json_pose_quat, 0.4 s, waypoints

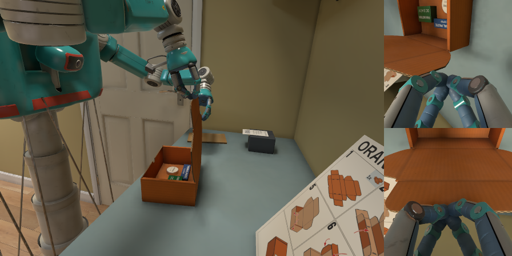R 510 12 292, 35 4 -94, 61 75 26, 0, tips 0 -6 120, 8 0 121, 0 3 119, -8 0 121. L 513 241 173, 6 -71 -70, -73 45 -51, 0, tips 0 6 122, 8 0 123, 0 -6 123, -8 0 124. Base. Camera 605 -529 373, -16 94 -30, 98 18 2
{"right": {"position": [0.510, 0.012, 0.292], "rotation": [0.161, 0.343, 0.922, 0.079], "gripper": 0.000, "thumb": [0.000, -0.006, 0.120], "index": [0.008, 0.000, 0.121], "middle": [0.000, 0.003, 0.119], "ring": [-0.008, 0.000, 0.121]}, "left": {"position": [0.513, 0.241, 0.173], "rotation": [0.131, 0.381, -0.841, 0.361], "gripper": 0.000, "thumb": [0.000, 0.006, 0.122], "index": [0.008, 0.000, 0.123], "middle": [0.000, -0.006, 0.123], "ring": [-0.008, 0.000, 0.124]}, "base": [0.000, 0.000, 0.000]}

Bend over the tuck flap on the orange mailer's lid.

{"right": {"position": [0.474, 0.008, 0.260], "rotation": [0.158, 0.343, 0.923, 0.075], "thumb": [0.000, 0.006, 0.112], "index": [-0.016, 0.000, 0.106], "middle": [0.000, -0.018, 0.106], "ring": [0.016, 0.000, 0.106]}, "left": {"position": [0.513, 0.241, 0.172], "thumb": [0.000, 0.002, 0.121], "index": [0.003, 0.000, 0.120], "middle": [0.000, -0.001, 0.120], "ring": [-0.002, 0.000, 0.120]}}
